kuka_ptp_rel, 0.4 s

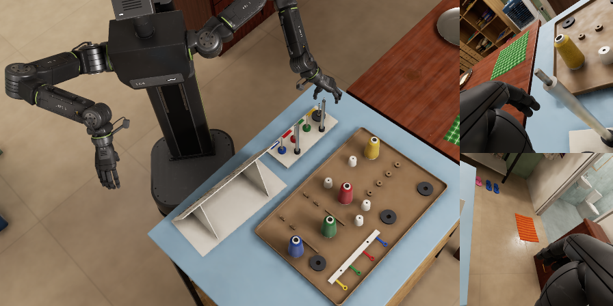R joints 130 37 -115 108 85 -67 72, 534 -119 379, 0 0 -100, 100 0 0, 81, tips 13 -10 103, 18 89 104, 3 90 105, -11 90 102, -24 88 86. L joints 60 130 -98 121 42 -44 94, 184 622 155, -1 0 -100, -34 -94 0, 69, tips 13 1 104, 20 -80 106, 6 -80 106, -8 -34 55, -18 -33 50. Torso joints 723. Base. Camera 1396 318 1763, -54 -4 -84, 8 99 -11

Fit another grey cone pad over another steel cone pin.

R: PTP_REL {A1 0.15, A2 0.32, A3 -0.01, A4 0.32, A5 -0.03, A6 -0.02, A7 0.02}
L: PTP_REL {A1 -4.79, A2 -6.63, A3 12.88, A4 -12.85, A5 15.23, A6 -2.17, A7 -13.19}
L: GRIP(69.2)
